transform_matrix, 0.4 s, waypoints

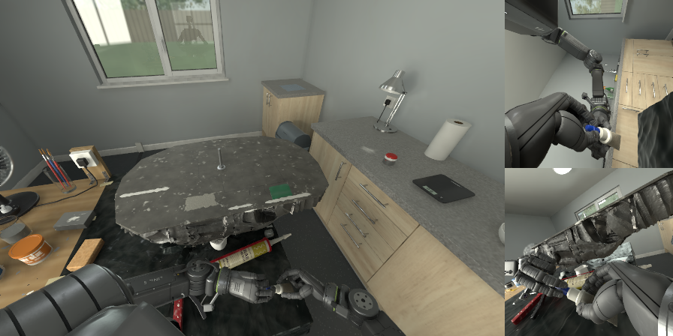R 358 78 987, -59 71 -38, 70 69 18, 18, tips 13 24 104, 19 54 105, 5 54 105, -9 36 47, -18 35 43. L 326 106 1009, 63 -56 -54, 19 79 -59, 4, tips 13 -30 104, 20 -45 105, 5 -46 105, -8 -34 48, -18 -33 44. Camera 127 45 1601, 68 40 -62, 51 -86 0
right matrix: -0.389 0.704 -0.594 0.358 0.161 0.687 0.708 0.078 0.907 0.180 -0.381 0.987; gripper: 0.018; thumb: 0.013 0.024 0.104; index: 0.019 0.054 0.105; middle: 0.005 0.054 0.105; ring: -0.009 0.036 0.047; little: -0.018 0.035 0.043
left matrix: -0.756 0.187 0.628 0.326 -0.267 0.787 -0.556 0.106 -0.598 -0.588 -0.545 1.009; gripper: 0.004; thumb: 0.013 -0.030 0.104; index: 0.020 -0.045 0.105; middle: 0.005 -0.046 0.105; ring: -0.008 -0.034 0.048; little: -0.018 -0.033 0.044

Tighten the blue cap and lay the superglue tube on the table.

right matrix: -0.258 0.567 -0.783 0.360 0.307 0.816 0.490 0.079 0.916 -0.114 -0.384 0.987; gripper: 0.003; thumb: 0.014 0.038 0.099; index: 0.018 0.048 0.104; middle: 0.005 0.047 0.102
left matrix: -0.334 0.705 0.625 0.326 0.442 0.703 -0.557 0.108 -0.832 0.090 -0.547 1.009; gripper: 0.000; thumb: 0.013 -0.043 0.100; index: 0.018 -0.038 0.103; middle: 0.005 -0.040 0.102; ring: -0.009 -0.035 0.048; little: -0.018 -0.034 0.043
